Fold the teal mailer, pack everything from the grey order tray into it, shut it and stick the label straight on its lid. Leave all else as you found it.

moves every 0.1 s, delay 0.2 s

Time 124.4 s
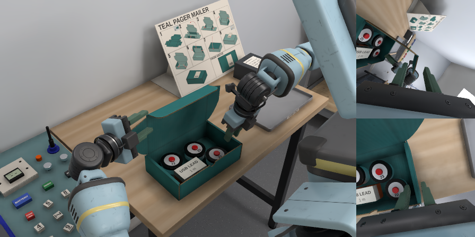C538 R542690466482596520576501565028e616629497 L477651437558510581478406527035e483665328

R502474540510486514495 L490503484496503533495
R492476542510486513500 L487505484496504533500e495478487
R485478542511486513493 L486507487497504533494
R483479543511486514500 L486510492497504533500
R485481539510487513500 L487513499497503533494
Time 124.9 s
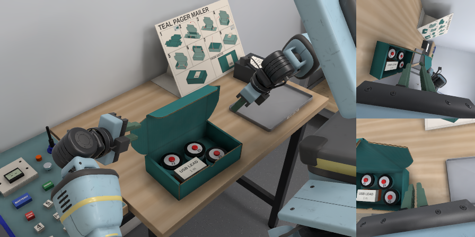C538 R544674484455585528558503582008e638624502 L471653427547544576533411532024e480654322

R492488525506492509500 L488513506497503533500
R497496509 L490515510496503533496
L491514511497503533500
L491514511497504532495
L491514511497504533500
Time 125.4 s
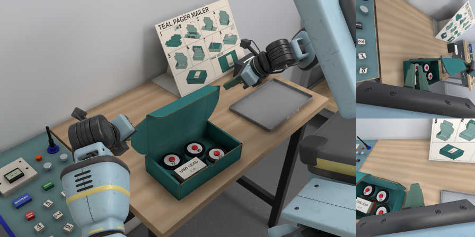C538 R538667500436571529542500591000e649626503 L464660428515569571580450532005e479649321

L492513511497503531500
L495507507499501519500
L498502502
L500501499500500501500
hold
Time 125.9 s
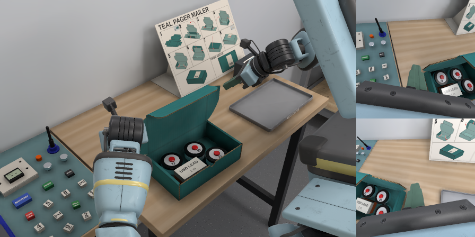C538 R538667500436571529542500591000e648626503 L460666433481571568596500528000e479650323

R498500500 L500500502
R489499498 L502499510
R481499496 L505498517
R485500493e483495499 L508499514e499498512
R494500490 L511500505
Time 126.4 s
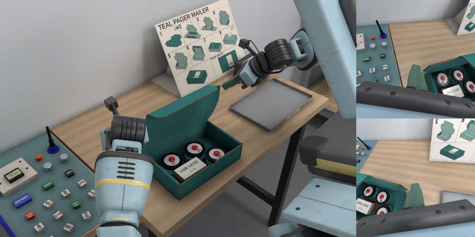C538 R535666499436571529542500591000e644626503 L461666436480571568596500528000e478650327

R500498486 L513499498
R502499485 L514500495
R502499485 L515500496
R502499483 L517499497
R500498482 L519499498
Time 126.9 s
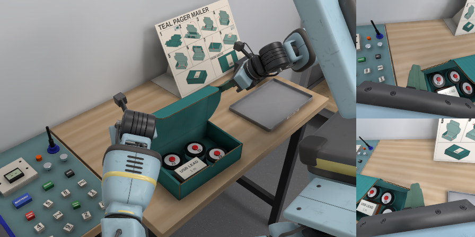C538 R533667495437571530543500590000e641625503 L466666437479571567596501529000e478650326

R498499481 L519499500
R497500482 L518500500
R495500481 L519500502
R493500480 L520500504
R492500481498501500500 L519500505500499498500
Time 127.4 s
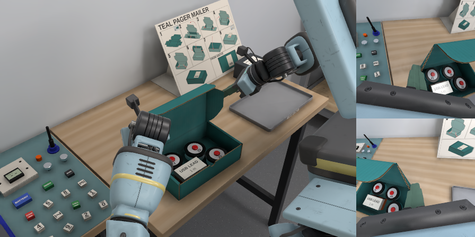C538 R534666486436571530542500591000e639624502 L474666435480571568596501528000e479650325

R492500487491507502500 L515500506501492491500
R492499492484515505500 L510499506503485483500
R494498494479519506500 L508499506503481477500
R494498494476520505500 L506499505502480475500e500501512
R495498496474521504500 L505498504500480474500
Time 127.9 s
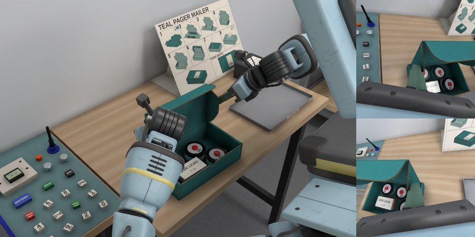C538 R531666479438573528553512584000e632625501 L482666437481573566591488539000e479652330

R497499497474520502500e497504499 L504498503498480474500
R499498498474520500500 L502498502496480474500
R500498500474520499500 L500499499495479475500
R502500501475520496500 L499500497492479476500
R504499503476521493500 L497499497490480477500
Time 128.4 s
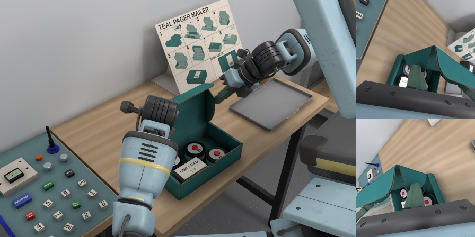C538 R529665477443580515577547543000e630628501 L484665439493580559555454569000e479652337

R505499505477521491500 L495498497488479479500
R505499506479521489500 L494499496485478480500
R504500506481522486500 L494500497483478483500
R503500506483523484500 L493500498482477486500
R501500506486524483500 L494501499481476489500e503484525
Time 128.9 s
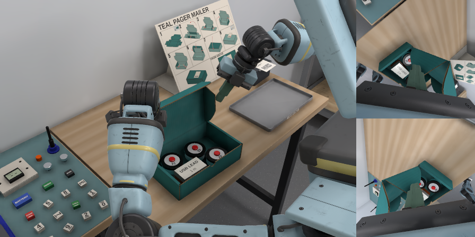C538 R531665479457590497590542488000e627630500 L482664437509591541502458591000e480649346

R501501505488524482500 L495501500481476491500e502475522
R501501506490525482500 L494501499481475493500e502468518
R501500508493524483500 L492500499482476495500e504469516
R499502508496515490500 L492501502489485498500e504480514
R495502507499505497517 L493502506496495500517e504493510
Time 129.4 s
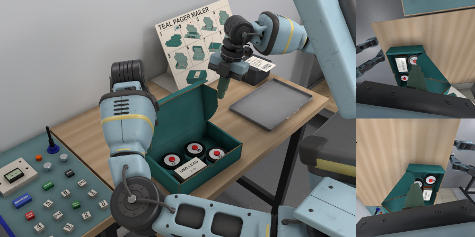C538 R532664482487598484578501437000e614626495 L478664436517598511450499587000e482635360

R493502507 L495502508500499500500e503497508
R493501507501500500533 L495502509501500500532
R493502507 L494502508
R493501506500500500521 L495501508500501500520
R496501504
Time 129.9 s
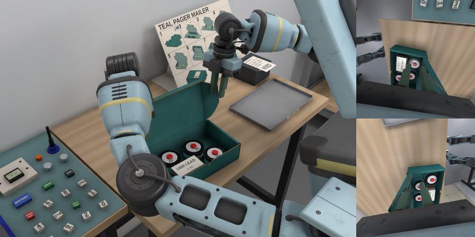C538 R530665486492598483572494431029e610625494 L475665439517598506442505581030e484632364

L499501502
hold
hold
hold
R507501491 L507501491
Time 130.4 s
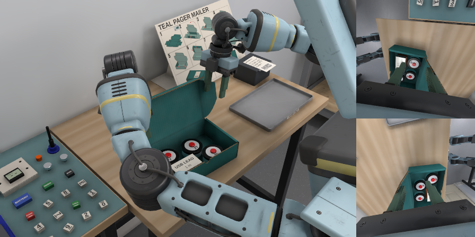C538 R528665487492598483572494431050e609625493 L474665441517598506443505582050e485631367

R515501481 L514501480
R519501477500501500500 L513501474500501500500e488503470
R520501479e518499508 L507500474500502500500e489496471
R522501486 L494499478e493495477
R524500496 L482499484
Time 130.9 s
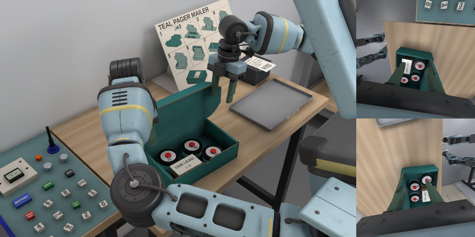C538 R535665478491598484571495430050e616626496 L479665431517598506444504583050e480633355

R524501507499501500500 L478500497499501499500
R520501516 L479501511
R507500522499501499500 L481500520500502500500
R494500525 L482500523
R486500524 L483501524500501500500
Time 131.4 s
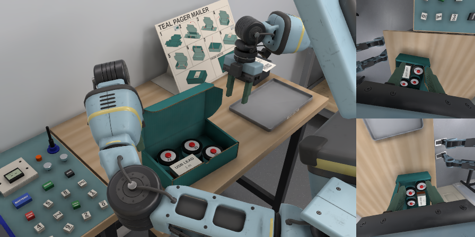C538 R545665483491598483570495429050e626626500 L468665432518598505446505584050e481631358

R483500522501501500500 L483500524
R485500518 L487499520500501501500
R489500514 L491500516500501501500
R490500512 L491500514
R489499513500501500500 L493500511500501500500
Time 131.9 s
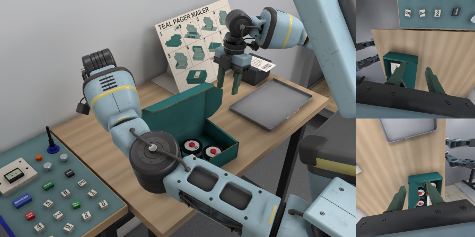C538 R538665494491598484569494428050e618626497 L461665443518598505447506585050e491626376

R485499516 L496500506
R484500517
R490500510
hold
R500500500
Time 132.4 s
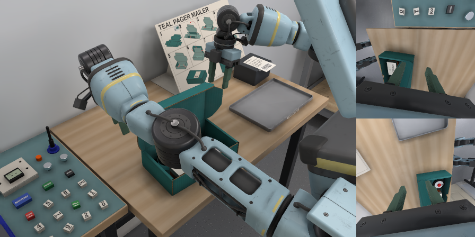C538 R531665501491598483569494428050e610625493 L458665446518598505448505585050e498623386

hold
hold
hold
R499500500
hold
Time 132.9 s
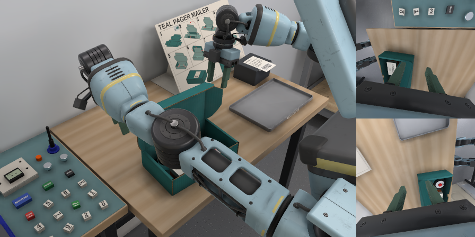C538 R531665501491598484569494428050e610625493 L459665446518598505448505585050e498623386

hold
R492501490 L510501505
R486502481499500500500 L520501508499499500500
R489501482 L518501504
R496500488 L512500500
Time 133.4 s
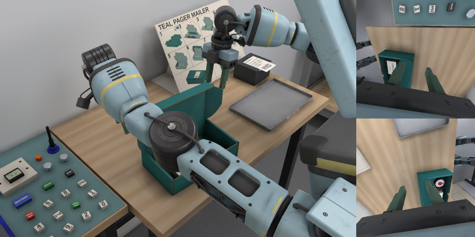C538 R528666497491598483569494428050e608625492 L463665448518598504447506585050e496625383

R499500491 L510500499
R500500491 L509500499
R499500491 L509500499
R499500492 L508499498
R499500494 L506499499
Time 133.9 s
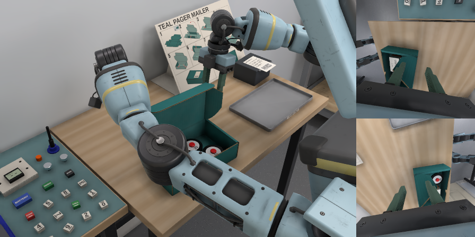C538 R527666492491598483569494428050e607625492 L468665448518598504447506585050e491627378

hold
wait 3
R500499500
R501499500
hold
L500500500
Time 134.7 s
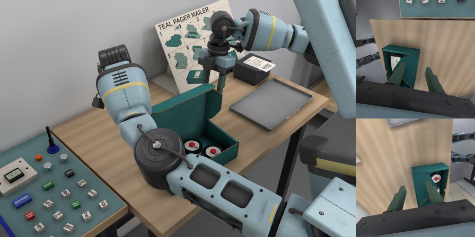C538 R526666490491598483569494428050e607625492 L470665447518598504447506585050e491628377

hold
hold
R497500493503493502500 L508500501503508502500e494500491
R494500486506485505493 L515500503507516504492e489503483
R494500481508478507500 L519500501509522506500e488506480
R496500481510476508500 L519500499510523507500
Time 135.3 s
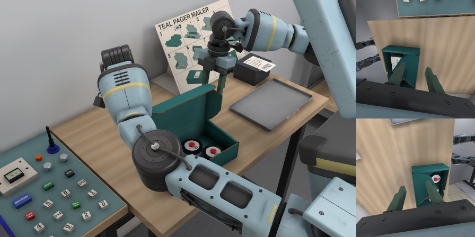C538 R526665488490598485574497433050e607625492 L472665448516599506454503589050e490628375

R500502484512484509500 L516501496512515509500
R506505487512495509500 L511504492513505509500
R508505488512500510500 L509506489513501509500
R508506488512500510500 L509507490513500509500
R508508489512500510500 L509508490513500510500
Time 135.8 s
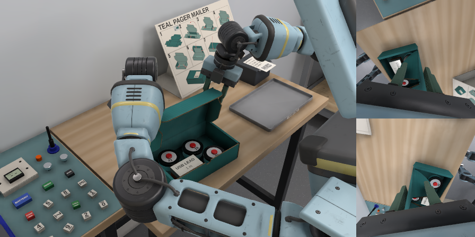C538 R526667480477597503588522457043e612625495 L480666445503597523480478596042e482633361

R508509490513500510500e512499505 L508508490513500510500
R507510490513500510500 L508509491513500509500e495509470
R507510491512500509500 L507510491512500509500
R506511492512500509500 L506510492513501510500
R506512492513500510500 L506511492513501510500
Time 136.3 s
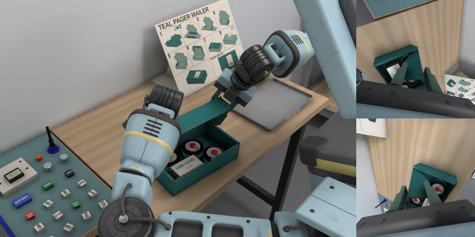C538 R530671474459587526581548466043e620625498 L484671440485588546487452587043e478639343

R506513492513500510500 L506513493513500510500
R505513493513500509500 L505513493513500510500
R504514495513500509500 L504513494513500510500
R504513495512500509500 L504513495512500509500
R502508497507500506500 L503508497507500505500
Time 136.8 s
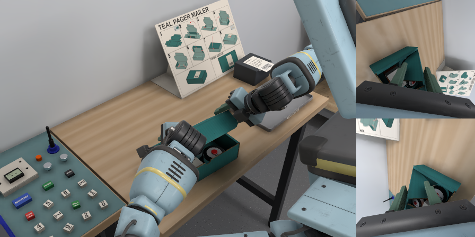C538 R534677470444570545570569481043e621630498 L487677435470569566499431572043e478647329

hold
hold
R506495507500500500507
R512487513
R513470513e520479506 L500501500500500500500
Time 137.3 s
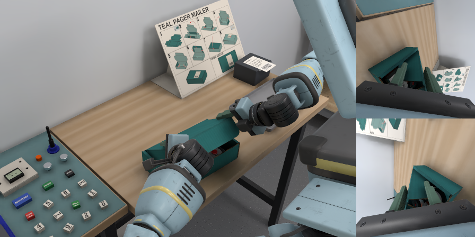C538 R535680469439561551565575487044e619634498 L488680434466561571504425566043e479652324

R510457509498502499500e515470503 L500501500499502501506e499495500
R507455496490508494500 L500499499493508503500
R504463480481514489504 L498497499486515506505
R497480463477518486500 L498498498483518508500
R490494453476519486500 L498498498482519508505
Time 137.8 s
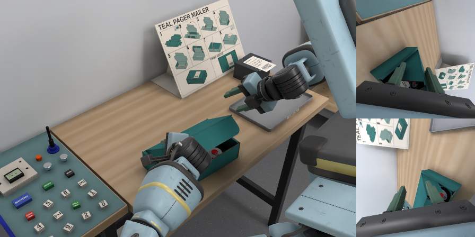C538 R541660470450573547568567469054e623620498 L488679434471566569516432572054e478647324

R480507453476518486500 L499498497482519508500
R473516461477518486503 L499496497482519508506
R474530479481515489500 L499496498482519508500
R480538495487510493497 L499497499483517508500
R489531503493505497500 L500498499489511505500
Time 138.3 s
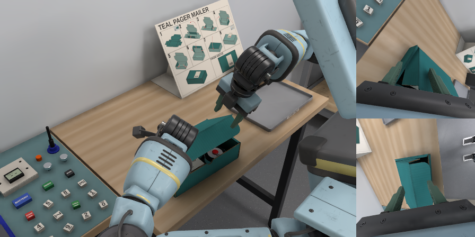C538 R531662450482595524564530429057e601620488 L487677433481582555548459578066e477639329

R496516503499501500497 L500499499
R498509501502500502500
R499508501502500502500 L499499501499500500508
R499506502 L498491515493504499500
L499483529487508498515
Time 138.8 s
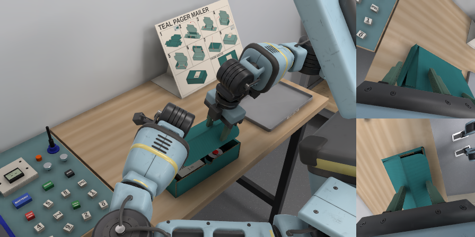C538 R527674450486597518559523423052e597628485 L487677432483587546560472575066e476635333

L500489539483510497500e510481559
R500501501501500500500 L500501542483510496509
L499507539484509496500
L499507536486508497500
R501502499 L501506532488506498509
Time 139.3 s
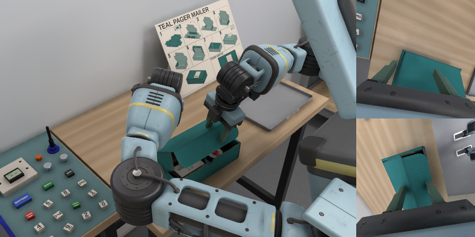C538 R527675450486597519559524423051e597629485 L487673450493597524571488570092e481629358

L501508524489505499500
L499508519491504499500
L499508519492504499500
L501514517493503499500
L504529512
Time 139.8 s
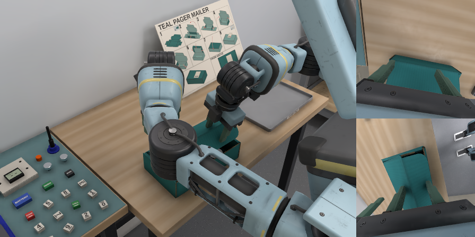C538 R527675450486597519559524423051e597629485 L487678465500600503579499562101e500628389

R500502501500500501500 L506542506
R498505502503500502500e502498501 L508544498
R496508504505500504500 L509535494
R496508505506500505500 L505518495
R497508505507500505496 L501506498500501500500
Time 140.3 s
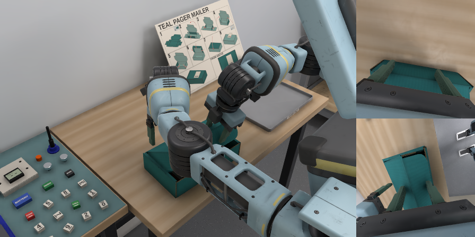C538 R526676451483596522559528424051e597629485 L490695468500600499579500561101e505636393

R497508505507500505500
R497508503505500504495 L500500500
R498509502504500503500
R499510501504500503500
R500510501503500503500
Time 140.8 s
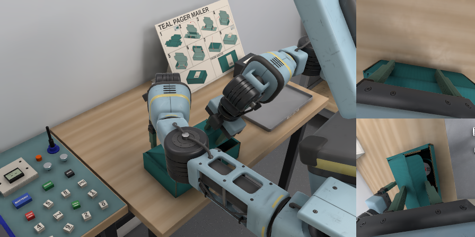C538 R525680453475591532556540428046e597629485 L491698467500600500580501560100e504639391

R500509500502500502500
R500509500502501501500
R501510499501501501503
R501510499
R501508500500500500500
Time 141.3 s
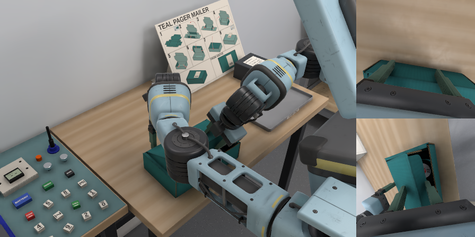C538 R525684452472588537554547430050e597631485 L491698467500600499580501560101e504639391

hold
hold
R500503501
hold
hold
hold
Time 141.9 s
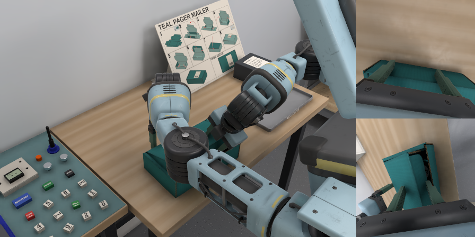C538 R526686452471588538554547430051e597632485 L491698467500600500580501560101e504639391

R503504497498500499500
R506506493497500498520
R507508491497500497500
R506509492497500497500
R503511495
R502514497498500499500
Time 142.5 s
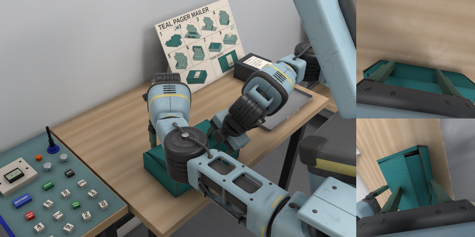C538 R528688449474590535555544429071e597633485 L491698467500600499580501560101e504639391

R502515498
R501514499
R501512499
R500509500
R500505500
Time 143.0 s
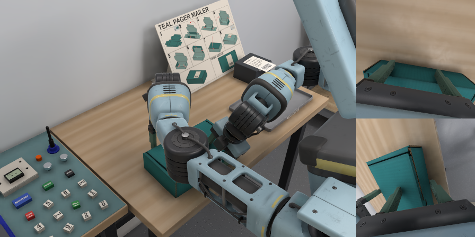C538 R529695448474591534555542428071e597637485 L491698467500600499580500560101e504639391

hold
hold
R503480503
R507459507 L499497501
R514456518 L497479501
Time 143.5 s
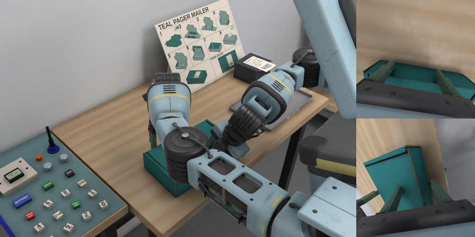C538 R529696448475591533556542428071e597638485 L491698467500600499580500560101e504639391

R523466528500500500496 L494464501500501500478e500478502
R529475535502498503500 L494463501501509499500
R532481538504496505493 L495470500502518499460
R532484538505495507500e556491523 L496475497503523498467
R531485538506495507497e559492519 L496478494503526498460
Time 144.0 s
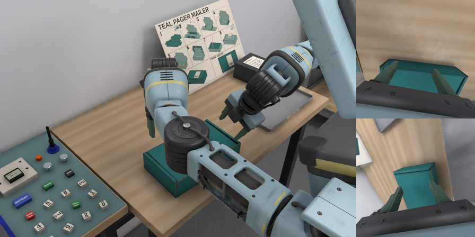C538 R540676461471589535556545430063e610628494 L489684467501600501585499552078e503632392

R532486538506495507500 L497481490503527498470
R532487539506495507496 L499484486503527498460
R531490540506495507500 L500486483502527498472
R530493542506494507497 L500488483502525498500
R529498543506494507500 L500493490502516498500
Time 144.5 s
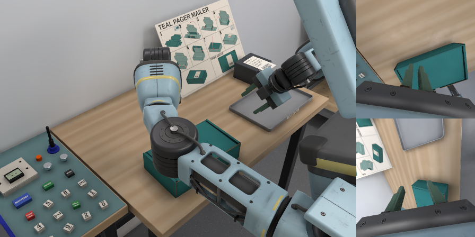C538 R557669482455580540555560442056e643626503 L487673462505600505600494505006e497627385

R528503545505495507496 L500498496
R526506545505495508500
R525507545506495508497
R525508545506495507500
R525509544506494507496
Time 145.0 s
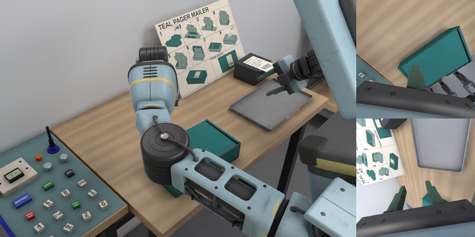C538 R572669506440568543551573454046e678631498 L487671458508599506599493486000e493627380

R525509544505494507500
R525508545505495508497
R524508544506495508500
R523508541505495507496
R518506532504496505500
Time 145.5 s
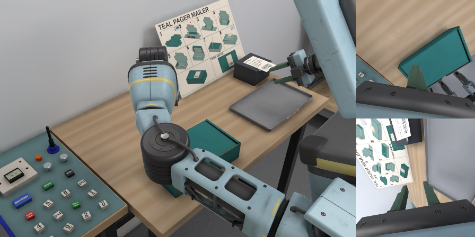C538 R587674533426553542543585469039e700633485 L487670458508599506599493486000e493627380

R513504522503497504500
R509503517503498503500
R509503516502498503500
R508503516502498503497
R508503515502498502500
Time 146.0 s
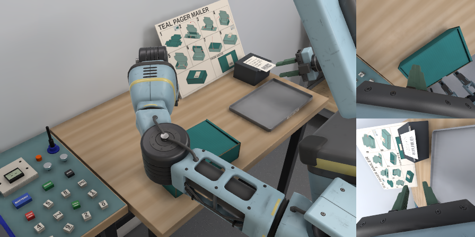C538 R594676545421545541538589476035e702633484 L487671458508599506599493486000e493627380

R507503513502498502500
R507502513502498502500
R507502513502498502500
R507502513502498502500
R507503513502498502500
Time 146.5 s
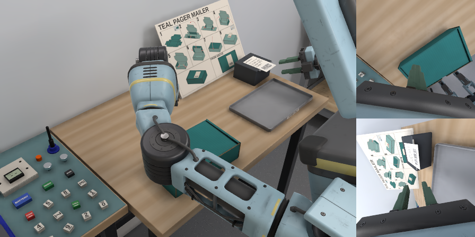C538 R599678553418540540535592480032e702634484 L487671458508599506599493486000e493627380

R507502513502499502496
R505501510501499502500
R503500507501499501500
R502500505501499501500
R503501505501499501500e499504500
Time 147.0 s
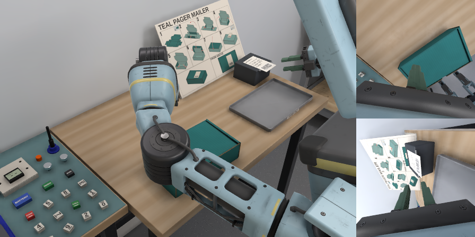C538 R602679560415536539532593483028e700635486 L487671458508599506599493486000e493627380

R503501505501499501500e500509500 Le500498500
R501501505501499501500e499511499
R502501506e499513499
R504507507500499501500e499515499
R507506509e500515498
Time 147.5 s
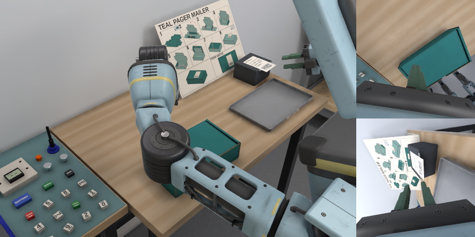C538 R603678562414534538531594486028e699636486 L487670458508599506599493486000e493626380

R507503508501500501500e500513498
R505499506
R503501505501500501500
R502500505
R502501505500499501500
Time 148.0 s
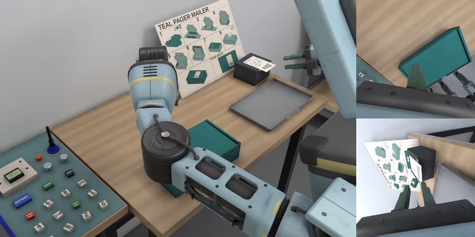C538 R606680565413532538530595487028e699642485 L487670458508599506599493486000e493626380

R502501506501499501500
R503501506501499501500
R503501505
R502500503500500501500
R501500501
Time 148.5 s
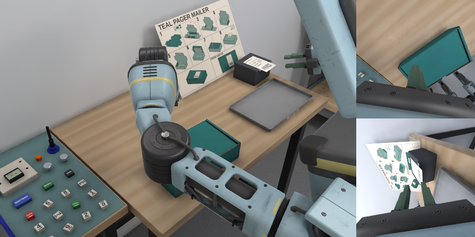C538 R607680568412530537528595488028e698645486 L487671458508599506599493486000e493626380

hold
hold
R496509502502500504500
R494518505503500507500
R492524507503500509500
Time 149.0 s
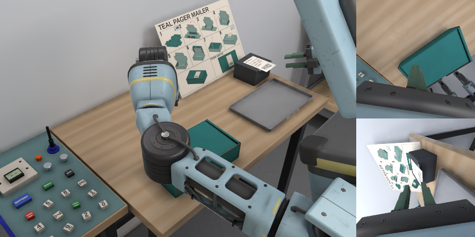C538 R607680569412529537527596489028e697647486 L487670458508599506599493486000e493626380

R485516509505500511500
R482513508503500508500e461552492
R483506507e470527498
R485501506e479512502
R486500505e484506504
